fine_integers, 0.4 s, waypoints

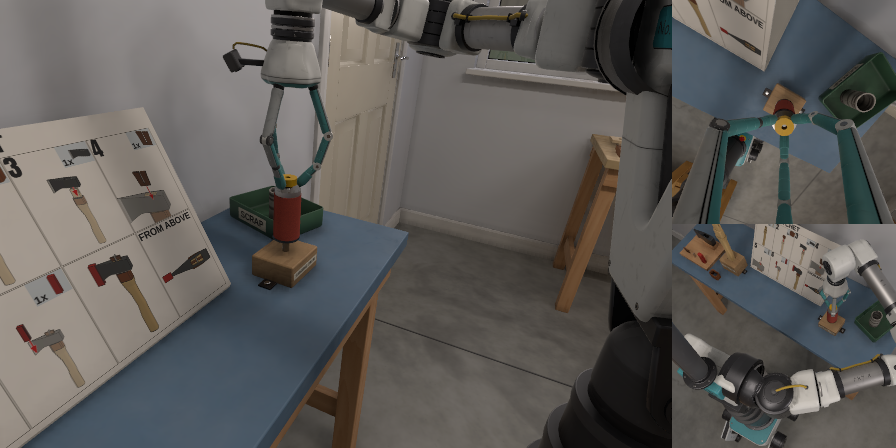R 483 -188 171, 0 0 -100, -14 -99 0, 25, tips 0 -18 199, 17 9 199, -16 10 199. Camera 246 391 392, 23 -87 -43, -95 -29 8
48340,-18843,17103,-31305,2195,2,2464,0,-1813,19934,1662,928,19915,-1617,997,19922

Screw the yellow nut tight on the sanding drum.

48264,-18850,17065,-25807,17839,11,986,0,-1008,19727,686,578,19628,-740,291,19581
